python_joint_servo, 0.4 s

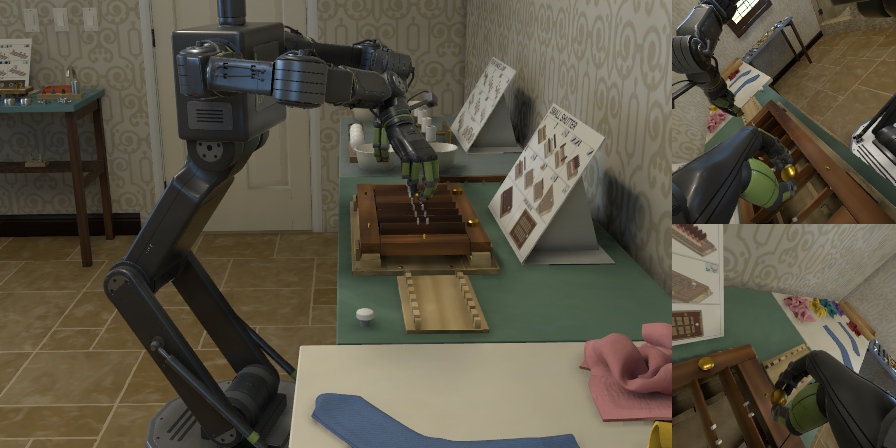R joints 93 37 -102 112 -124 98 -60, 490 -184 141, 0 1 -100, 71 -71 0, 17, tips 14 29 124, 23 61 125, 6 61 125, -11 43 56, -22 42 51. L joints 76 55 -80 125 94 -58 -20, 352 99 150, 0 1 -100, -7 100 1, 17, tips 15 -30 124, 24 -62 125, 6 -61 125, -10 -43 56, -22 -42 50. Torso joints 434. Base. Camera 766 -1799 588, -26 92 -30, 96 27 -2
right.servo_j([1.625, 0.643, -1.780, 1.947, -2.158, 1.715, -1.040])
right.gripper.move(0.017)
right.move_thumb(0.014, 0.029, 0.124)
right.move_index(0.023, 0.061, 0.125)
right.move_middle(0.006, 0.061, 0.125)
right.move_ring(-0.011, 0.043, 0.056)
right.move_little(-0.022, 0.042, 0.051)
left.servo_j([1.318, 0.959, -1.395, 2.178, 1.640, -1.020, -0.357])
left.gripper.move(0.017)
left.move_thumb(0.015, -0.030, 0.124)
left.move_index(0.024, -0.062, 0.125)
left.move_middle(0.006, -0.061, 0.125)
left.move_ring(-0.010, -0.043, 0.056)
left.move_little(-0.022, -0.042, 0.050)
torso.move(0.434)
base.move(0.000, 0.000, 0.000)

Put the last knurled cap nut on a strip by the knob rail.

right.servo_j([1.705, 0.496, -1.876, 2.013, -1.834, 1.898, -0.426])
right.gripper.move(0.002)
right.move_thumb(0.014, 0.045, 0.119)
right.move_index(0.022, 0.053, 0.122)
right.move_middle(0.006, 0.053, 0.122)
left.servo_j([1.213, 1.017, -1.466, 2.374, 1.250, -0.912, 0.077])
left.gripper.move(0.002)
left.move_thumb(0.017, -0.046, 0.119)
left.move_index(0.022, -0.052, 0.122)
left.move_middle(0.006, -0.055, 0.122)
left.move_little(-0.022, -0.041, 0.051)
torso.move(0.432)
